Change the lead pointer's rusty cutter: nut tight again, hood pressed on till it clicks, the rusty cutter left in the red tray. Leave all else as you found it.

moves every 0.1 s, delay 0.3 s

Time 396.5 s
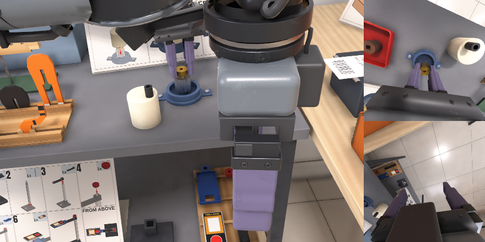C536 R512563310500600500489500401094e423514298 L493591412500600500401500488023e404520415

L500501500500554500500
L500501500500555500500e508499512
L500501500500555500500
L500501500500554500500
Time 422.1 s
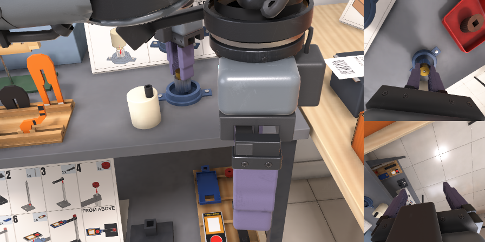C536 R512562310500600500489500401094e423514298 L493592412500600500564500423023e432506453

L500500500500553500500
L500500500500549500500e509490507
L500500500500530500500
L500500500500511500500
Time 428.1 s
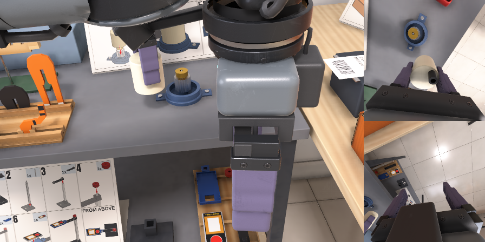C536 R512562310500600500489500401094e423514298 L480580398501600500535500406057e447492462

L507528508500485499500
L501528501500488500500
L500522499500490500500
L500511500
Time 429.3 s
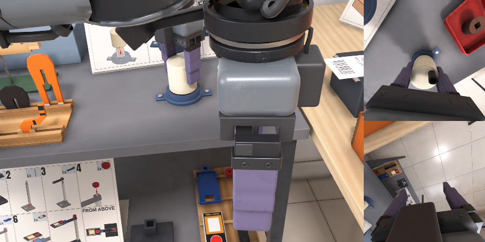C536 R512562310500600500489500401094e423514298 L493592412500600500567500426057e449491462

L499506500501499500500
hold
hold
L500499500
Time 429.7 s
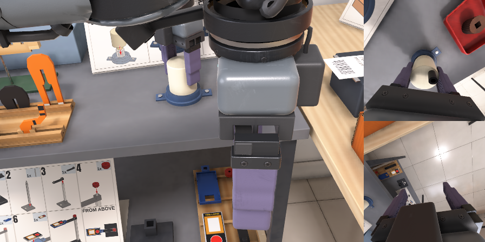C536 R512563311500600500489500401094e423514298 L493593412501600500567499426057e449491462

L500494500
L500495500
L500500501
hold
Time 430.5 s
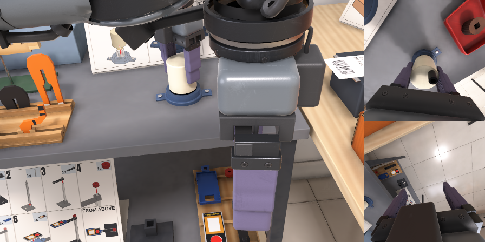C536 R512562310500600500489500401094e423514298 L493592412500600501568500426057e449491462

hold
L500502500
L500505501
L500507500
L500505500
hold
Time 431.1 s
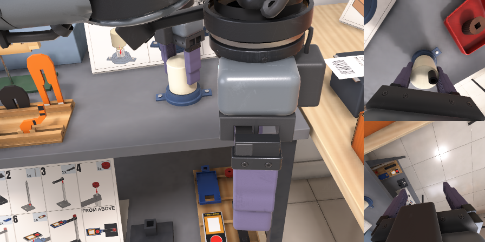C536 R512562310500600500489500401094e423514298 L493593412500600501568500426057e449491462

hold
hold
L500504500
L500509500
L500510500
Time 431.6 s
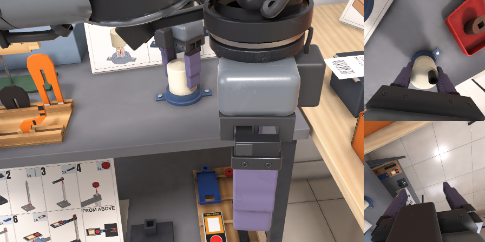C536 R512562310500600500489500401094e423514298 L493594412500600501568500426057e449492462

L500511500
L500512500500500500500
hold
L500508500
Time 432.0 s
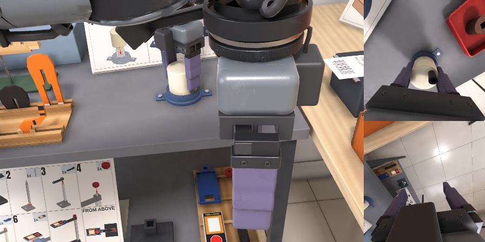C536 R512563311500600500489500401094e423514298 L493596412500600500568500426057e449492461

L500504499
L500501499
L500498499
L500497499
hold
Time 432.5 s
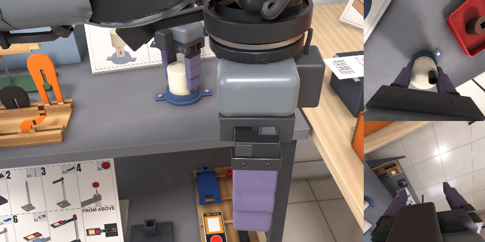C536 R512563310500600500489500401094e423514298 L493596412500600500568500426057e448492461

hold
L500499499
L500501499500500500519
hold
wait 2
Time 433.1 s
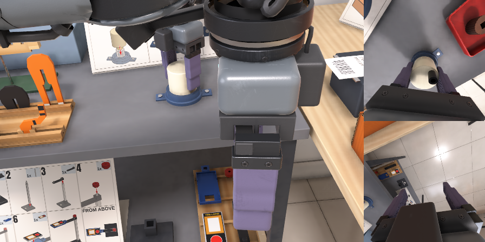C536 R512562310500600500489500401094e423514298 L493596412500600500568500426057e448492461

hold
hold
L500498501500500500518
L500490501
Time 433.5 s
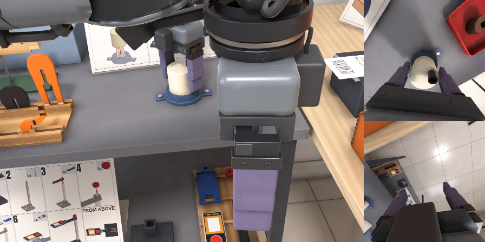C536 R512562310500600500489500401094e423514298 L493596412500600500568500426076e448492461

L501480500
L501469500
L500461500
L500459501
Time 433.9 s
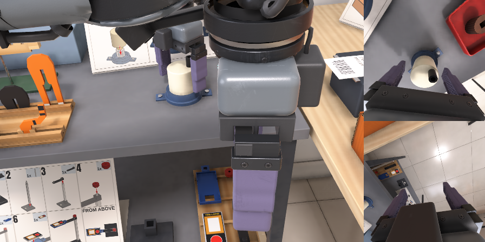C536 R512562310500600500489500401094e423514298 L493595412500600500568500426094e448491462

L500462500e511479510
L500470499e514477509
L501479500e511482506
L499489500e507488503
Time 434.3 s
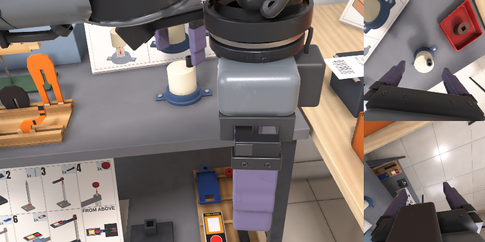C536 R512562310500600500489500401094e423514298 L493578412501600500568500426094e449486467

L499494500e504492502
hold
hold
hold
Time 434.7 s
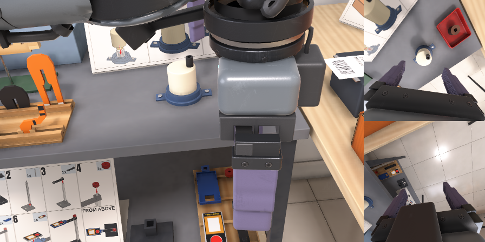C536 R512562310500600500489500401094e423514298 L493568412501600500568500426094e454478470

hold
hold
hold
hold
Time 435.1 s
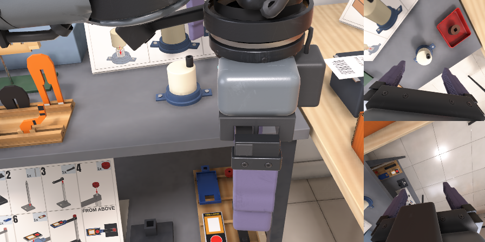C536 R512562310500600500489500401094e423514298 L493568412500600500568500426094e454477470

hold
hold
hold
hold
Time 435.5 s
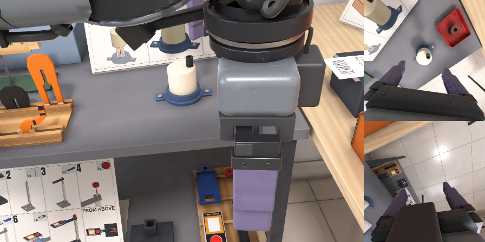C536 R512562310500600500489500401094e423514298 L493568412500600500568500426094e454477470

done
